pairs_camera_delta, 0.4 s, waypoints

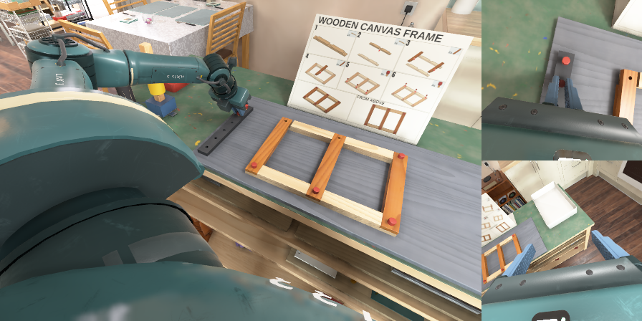R 487 126 -54, 57 9 82, 63 60 -50, 110. L -6 -163 761, 27 27 93, 86 36 -36, 13. Base. Head 51 46. Camera 1336, 0 -70 -72

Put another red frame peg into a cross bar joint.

R: position x=+0 y=+0 z=+0 | L: position x=+3 y=-14 z=-15 grip=-13 | base forward=+0 left=+0 turn_left=+0.0
